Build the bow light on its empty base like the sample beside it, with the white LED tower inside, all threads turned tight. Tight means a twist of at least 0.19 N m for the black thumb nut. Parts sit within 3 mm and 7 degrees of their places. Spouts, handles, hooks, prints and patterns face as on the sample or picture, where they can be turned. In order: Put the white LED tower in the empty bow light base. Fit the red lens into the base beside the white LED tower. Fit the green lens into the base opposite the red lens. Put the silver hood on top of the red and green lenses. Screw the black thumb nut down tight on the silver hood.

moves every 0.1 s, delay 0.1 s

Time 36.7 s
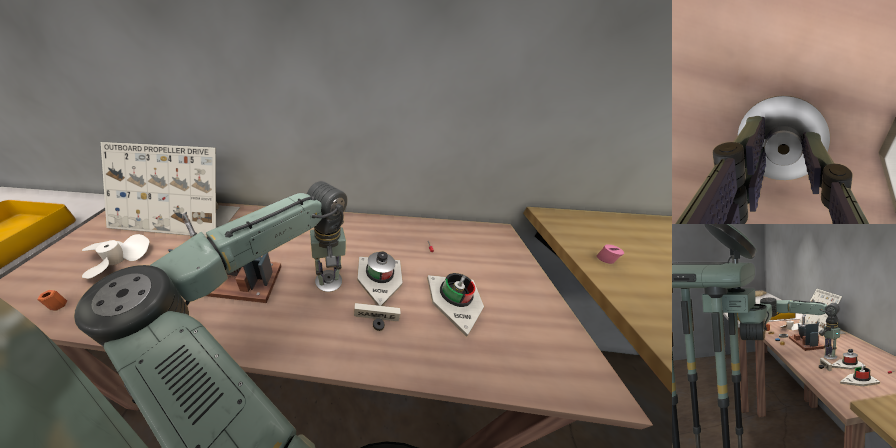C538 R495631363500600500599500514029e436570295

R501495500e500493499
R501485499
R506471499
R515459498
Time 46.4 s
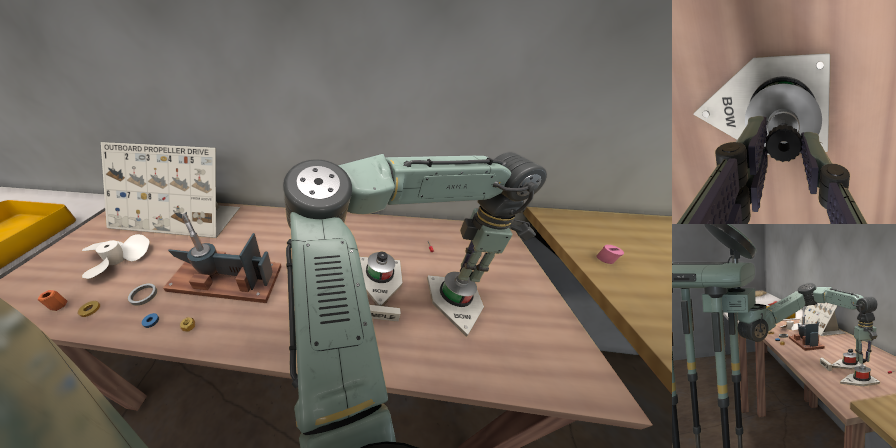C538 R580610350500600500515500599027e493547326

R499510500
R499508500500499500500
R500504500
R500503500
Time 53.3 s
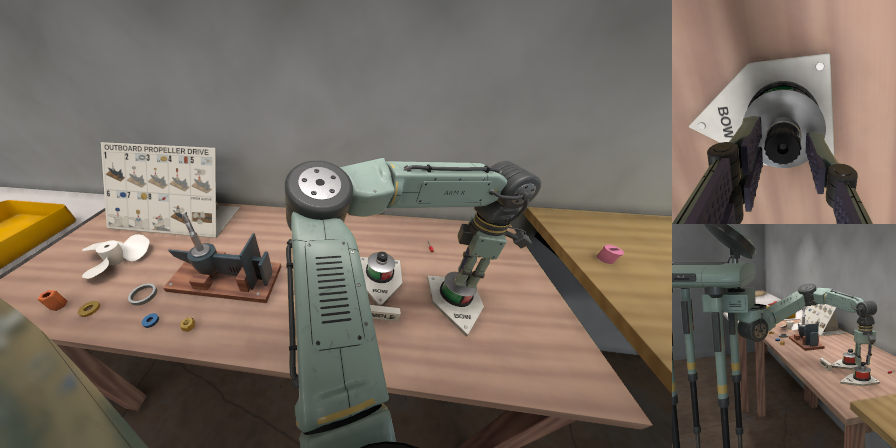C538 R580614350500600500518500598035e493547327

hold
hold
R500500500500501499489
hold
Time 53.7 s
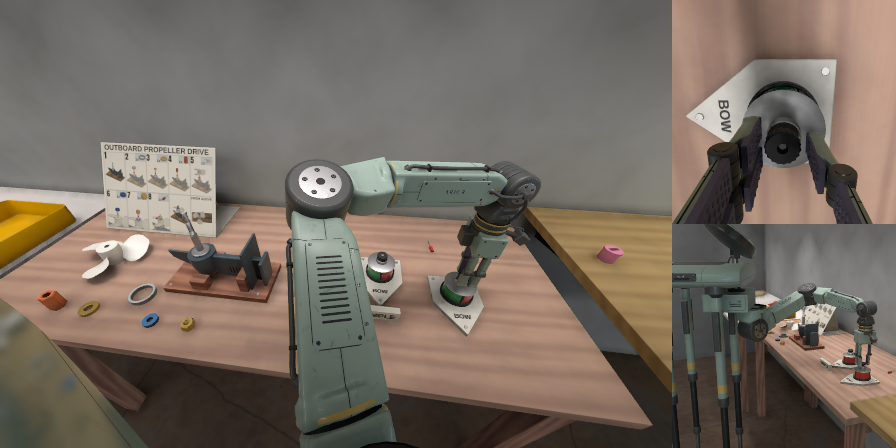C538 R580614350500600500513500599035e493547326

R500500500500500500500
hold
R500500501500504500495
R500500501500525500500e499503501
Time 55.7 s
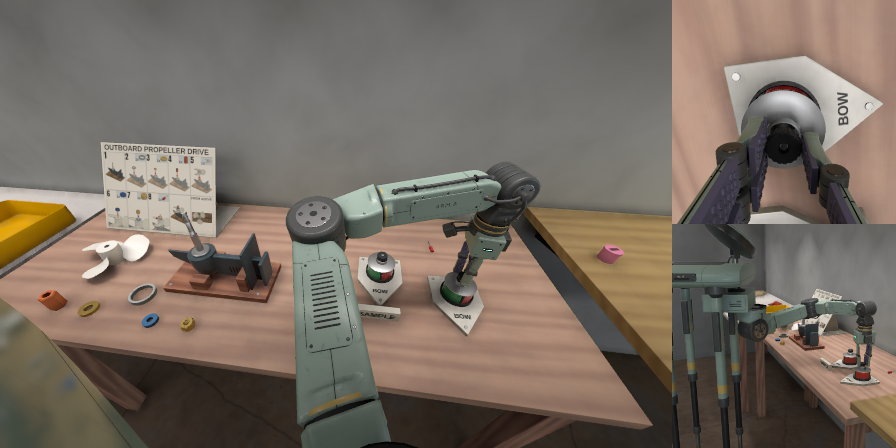C538 R580614350500600500464500407026e492565331

R500500500500561500500
R500500500500561500500e501506501
R500500500500562500500
R500500500500561500500e502505501
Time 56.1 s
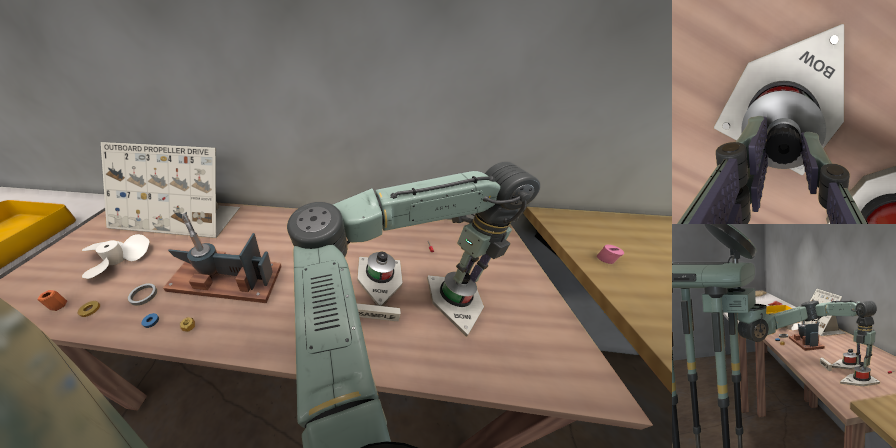C538 R580614350500600500405500469026e492568332

R500500500500561500500
R500500500500561500500e502505501
R500500500500561500500e500502500
R500500500500560500500
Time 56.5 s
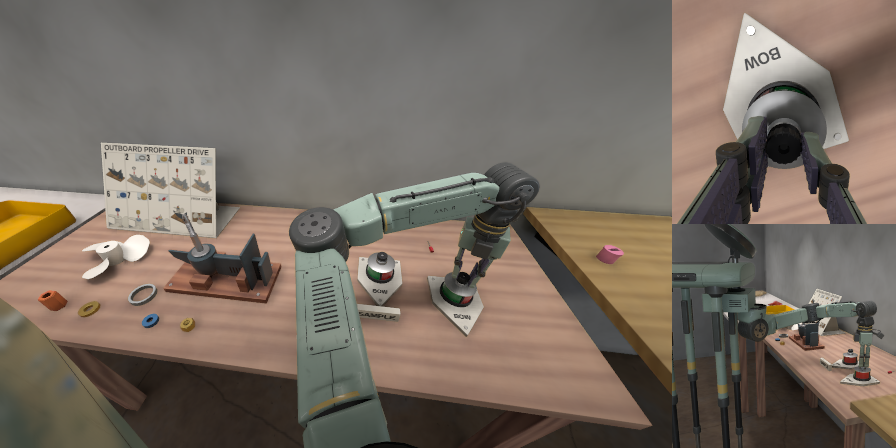C538 R580615350500600500416500555026e493571332

R500500500500557500500
R500500500500537500500e501502501
R500500500500514500500
hold
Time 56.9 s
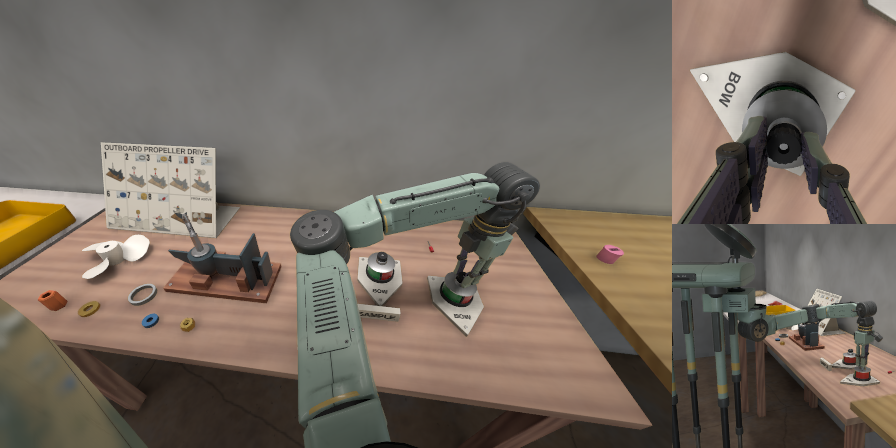C538 R580615350500600500467500594026e493573332

hold
R500500500500500500510
R500500500500500500508
hold
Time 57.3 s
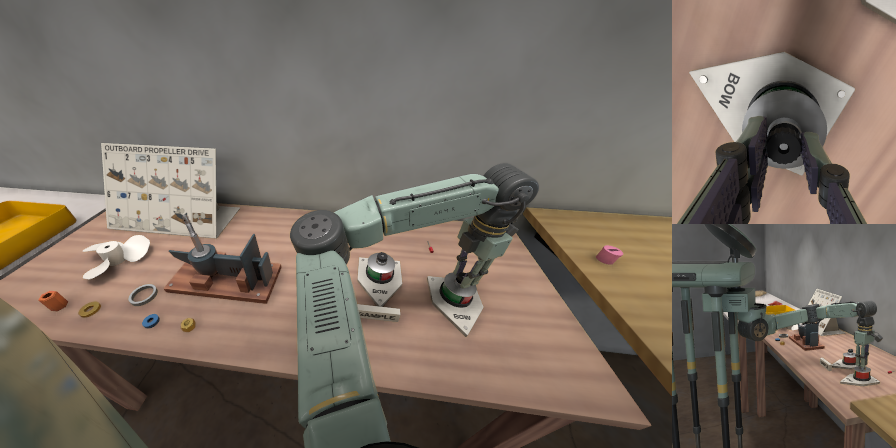C538 R580615350500600500468500595028e493573332

hold
R500500500500496500500
R500500500500475500500
R500500500500453500500e497486498
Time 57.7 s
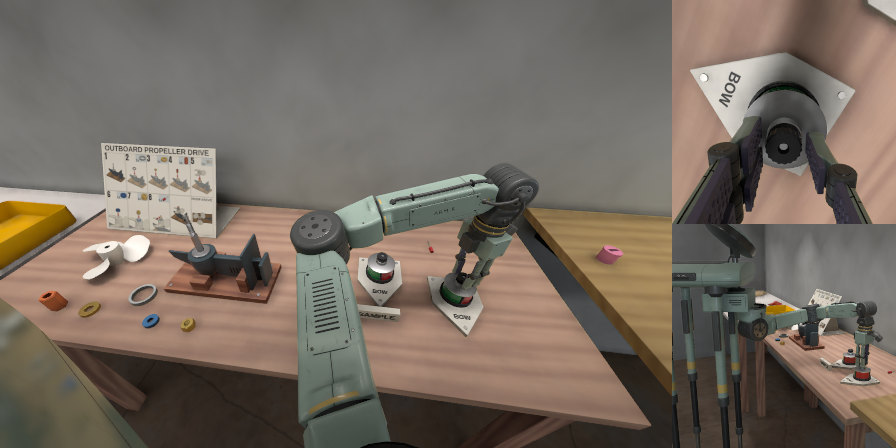C538 R580615350500600500462500593035e493573332

R500500500500441500500e497477497
R499499500500440500500e497481497
R499500500500439500500
R500500500500439500500e498490498
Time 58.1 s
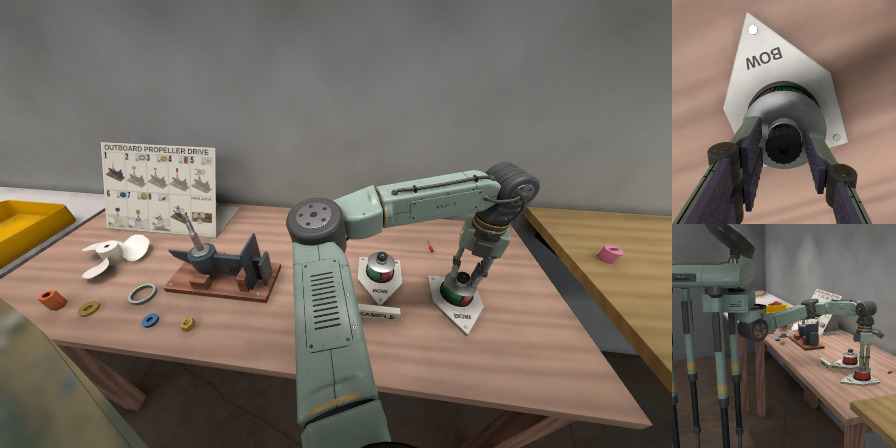C538 R580614350500600500406500534035e492566331

R500500500500438500500
R500499500500438500500e499490498
R501500500500439500500
R500500500500439500500e500489498
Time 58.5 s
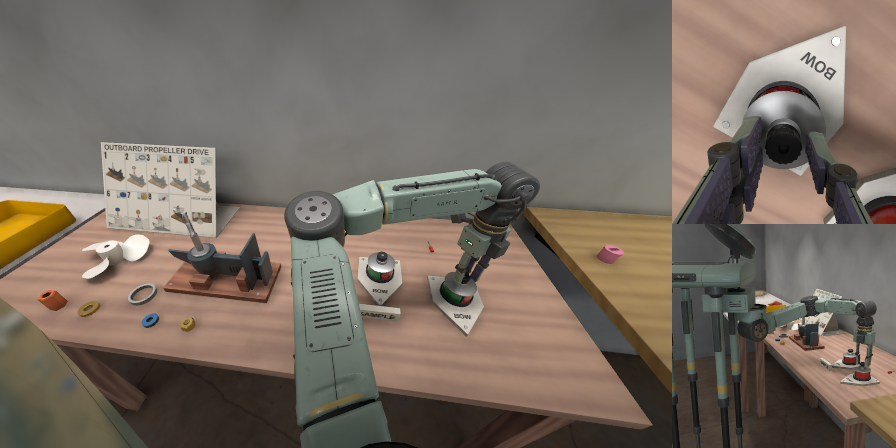C538 R580614350500600500415500447035e492562331

R500500500500440500500
R500500500500439500500
R500500500500438500500
R501500500500438500500e500493498
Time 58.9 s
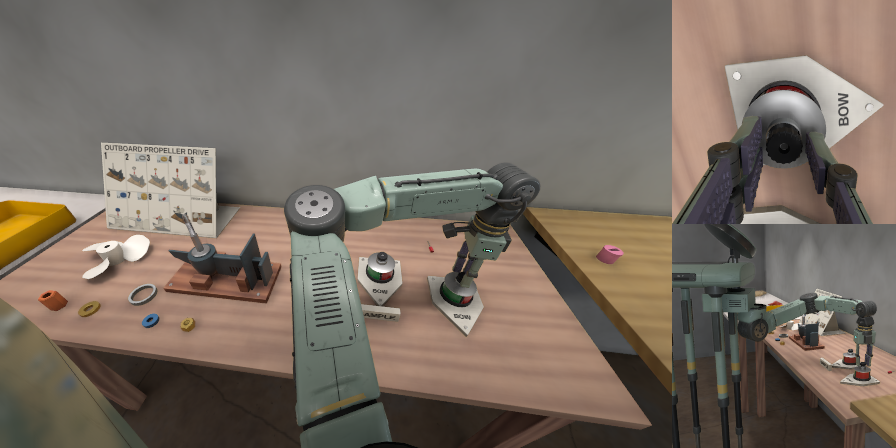C538 R580615350500600500488500401035e492559330

R500500500500440500500
R500500500500440500500e500488497
R500500500500439500500
R500500500500438499500e501486496
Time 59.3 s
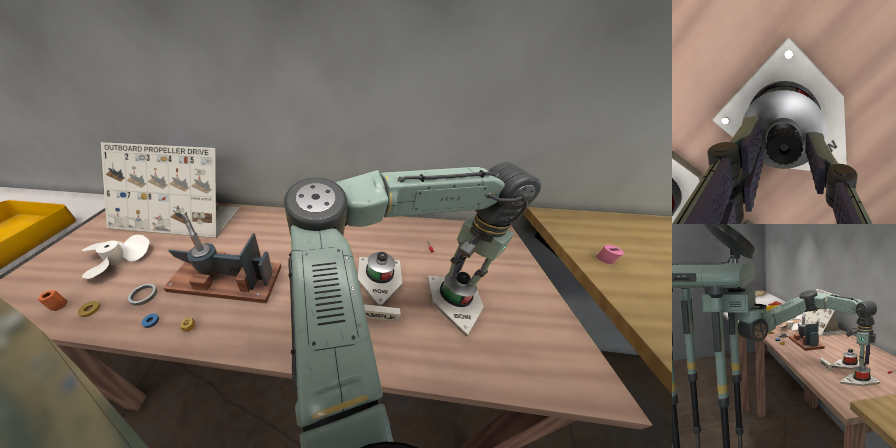C538 R580615350499600500569501428035e492555329

R500500500500438499500
R500500500500439500500
R500500500500439500500
R500500501500439500500e500503501
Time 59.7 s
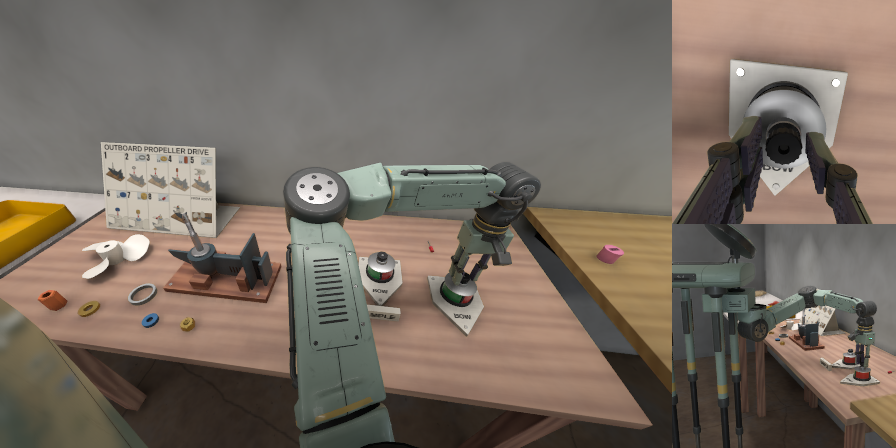C538 R580614350500600500600500509035e492550328

R500499500500439500500
R500500500500438500500
R500500500500438500500e501486495
R500500500500443500500
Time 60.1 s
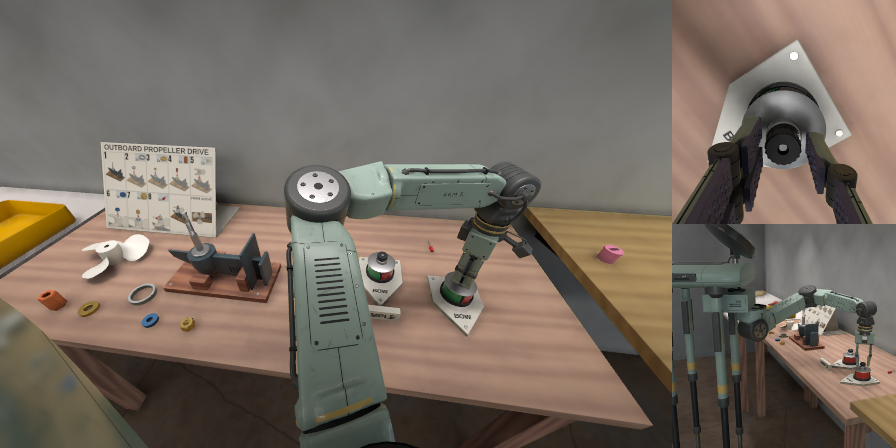C538 R580614350500600500555500584035e493549327

R500500500500463500500
R500500500
hold
hold
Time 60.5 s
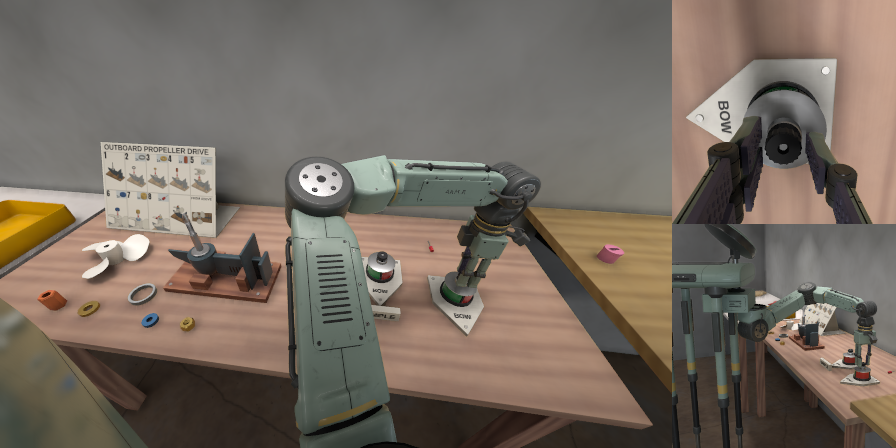C538 R580614350500600500514500599035e493546326

R500500500500500500489
hold
hold
hold
R500500500500504500500
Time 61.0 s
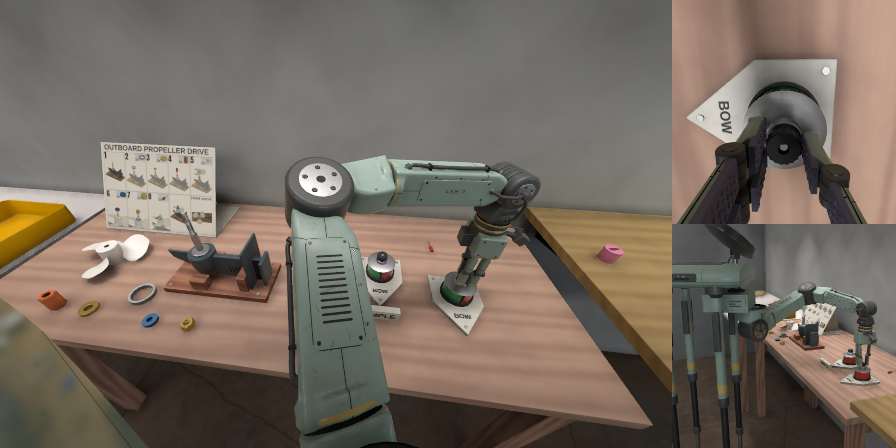C538 R580614350500600500514500599027e493546326

R500500500500525500500e498503501
R500500500500548500495
R500500500500558500500e498514505
R500500500500561499500
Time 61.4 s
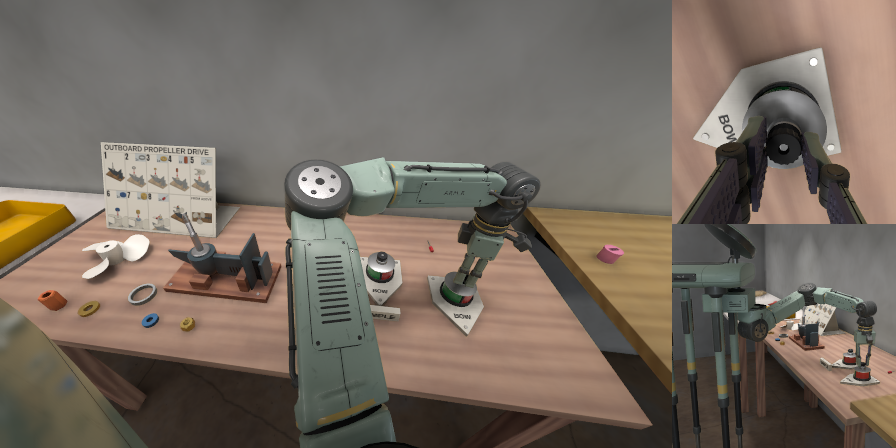C538 R580614350500600500547500588027e493548327

R500500500500560499500e498514504
R500500500500562500500
R500500500500562500500e499512503
R500500500500562500500
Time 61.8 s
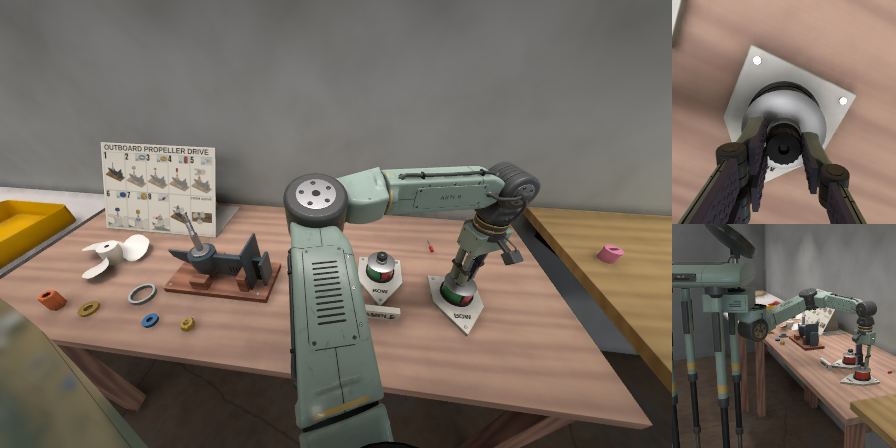C538 R580614350500600500598500519027e492554329

R500500500500562500500e499512503
R500500500500561500500e498510502
R500500500500562500500
R500500500500561500500e500510502
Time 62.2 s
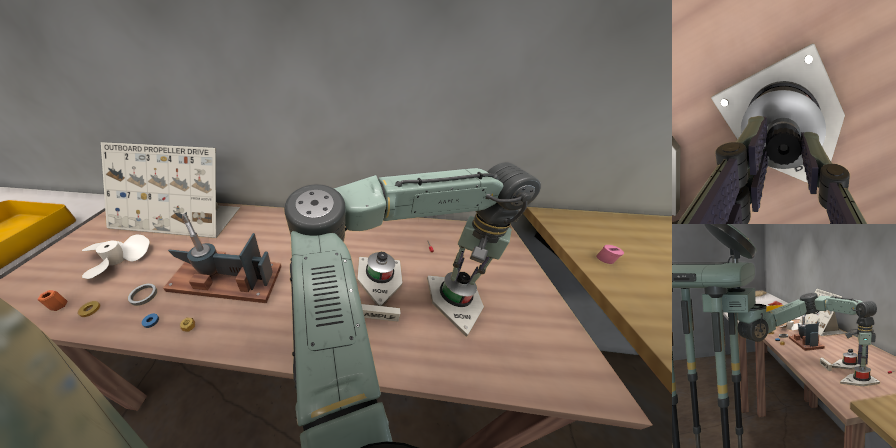C538 R580614350500600500576500435027e492559330

R500500500500560500500
R500500500500561500500e501509502
R500500500499561500500e499507501
R500500500499561500500
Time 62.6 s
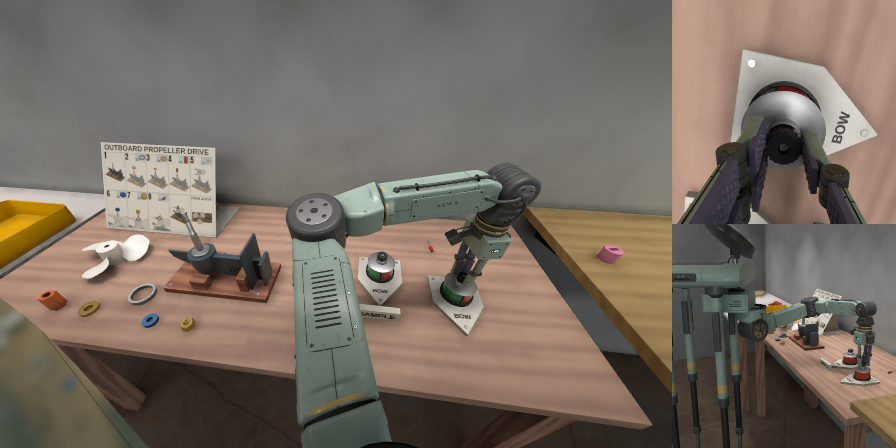C538 R580614350500600500496500400027e492564331

R500500501500562500500e500507501
R500500501500560500500
R500500501500562500500e501506501
R500500501500561500500
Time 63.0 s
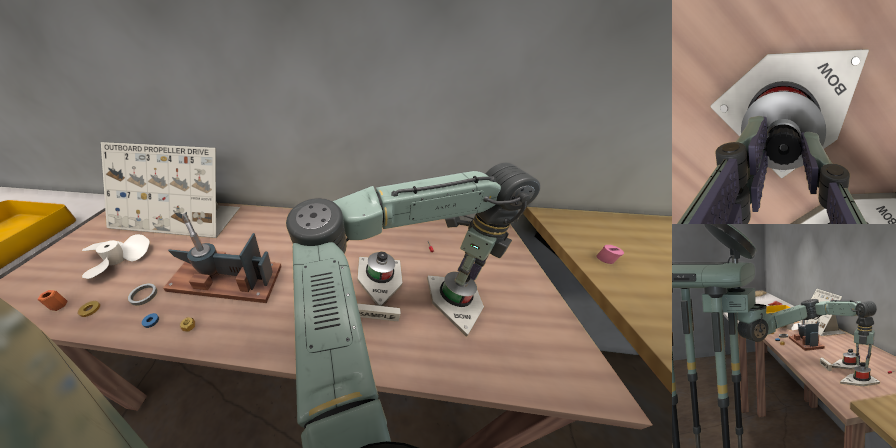C538 R580614350500600500420500441027e492567331

R500500501500561500500e502505501
R500500501500561500500
R500500501500560500500e502505501
R500500501500560500500
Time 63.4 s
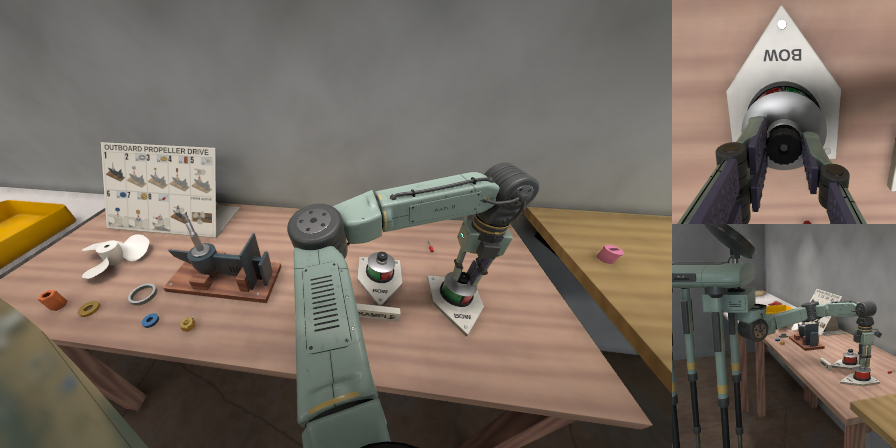C538 R580615350500600500403500526027e493570332

R500500501500562500500e503505501
R500500501500558500500
R500500501500536500500e500501500
R500500501500514500500
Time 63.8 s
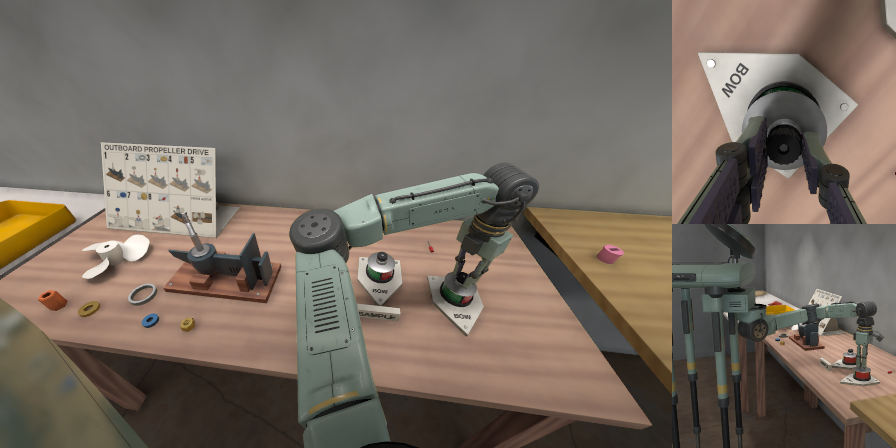C538 R580615350500600500457500590027e493573332

hold
hold
R500500501500499500510
R500500501500499500508
